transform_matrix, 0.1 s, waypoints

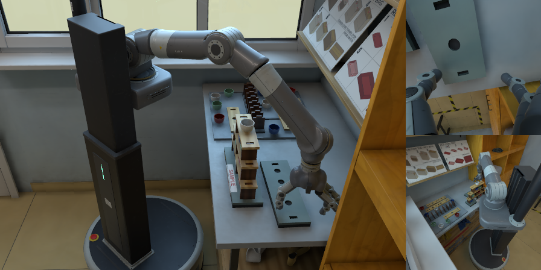R 164 -715 68, 1 -2 -100, 55 -84 3, 119, tips 0 -75 176, 30 125 157, 0 67 178, -30 124 157. Base. Camera -738 -1117 1015, 59 57 -58, 70 -71 1
matrix: 0.837 0.548 0.014 0.164 0.548 -0.836 -0.024 -0.715 -0.001 0.027 -1.000 0.068; gripper: 0.119; thumb: 0.000 -0.075 0.176; index: 0.030 0.125 0.157; middle: 0.000 0.067 0.178; ring: -0.030 0.124 0.157
base: 0.000 0.000 0.000

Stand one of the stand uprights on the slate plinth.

matrix: 0.716 0.698 -0.008 0.132 0.697 -0.716 -0.046 -0.725 -0.038 0.028 -0.999 0.060; gripper: 0.102; thumb: 0.000 -0.068 0.175; index: 0.030 0.124 0.156; middle: 0.000 0.055 0.178
